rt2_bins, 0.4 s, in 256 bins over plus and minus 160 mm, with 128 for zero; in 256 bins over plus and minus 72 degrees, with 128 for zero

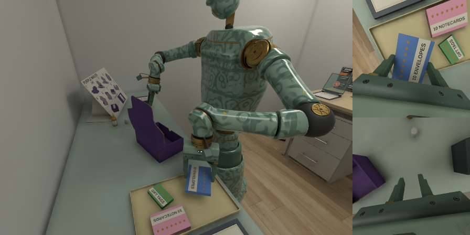R 450 -159 937, 26 -1 -96, -2 -100 0, 35. L 405 403 874, 8 15 -98, 86 -52 -1, 80. Base. Camera 616 762 1314, -30 -83 -46, -94 35 -1

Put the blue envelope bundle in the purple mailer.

0 128 128 128 128 128 128 174 110 96 159 123 131 80 78 128 128 128
